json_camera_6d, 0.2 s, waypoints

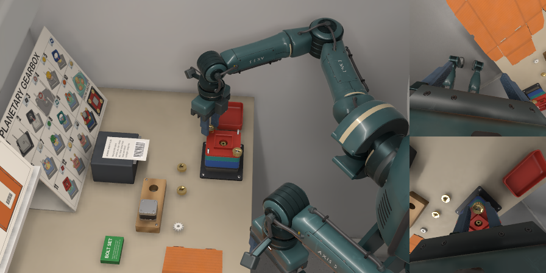R 14 -27 1654, -2 69 72, 60 -57 56, 33. L 132 260 1173, -2 69 72, -54 -61 58, 110. Base. Camera 1268, 2 -69 -72
{"right": {"position": [0.014, -0.027, 1.654], "rotation": [-0.798, -0.444, 0.408, 0.603, -0.569, 0.560], "gripper": 0.033}, "left": {"position": [0.132, 0.260, 1.173], "rotation": [-0.841, 0.377, -0.387, -0.540, -0.614, 0.576], "gripper": 0.110}, "base": [0.000, 0.000, 0.000]}

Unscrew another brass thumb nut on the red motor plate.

{"right": {"position": [0.014, -0.027, 1.654], "rotation": [-0.405, -0.667, 0.626, 0.914, -0.286, 0.288], "gripper": 0.033}, "left": {"position": [0.132, 0.260, 1.173], "rotation": [-0.841, 0.377, -0.387, -0.540, -0.614, 0.576], "gripper": 0.110}, "base": [0.000, 0.000, 0.000]}
